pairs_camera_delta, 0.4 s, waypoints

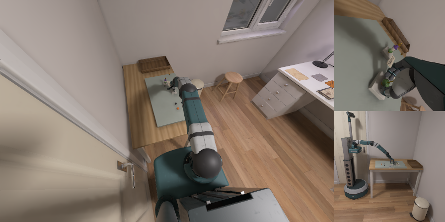R 70 -224 1158, 15 52 84, -29 -79 54, 30, tips 15 24 125, 24 69 126, 6 70 125. Base. Camera 892, 0 -56 -83

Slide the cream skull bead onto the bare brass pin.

position x=+0 y=-17 z=-26 rotation rx=+0.0 ry=-0.1 rz=+0.0 grip=-1 thumb thumb_x=-1 thumb_y=+0 thumb_z=+0 index index_x=+0 index_y=+0 index_z=+0 middle middle_x=+0 middle_y=+0 middle_z=+0
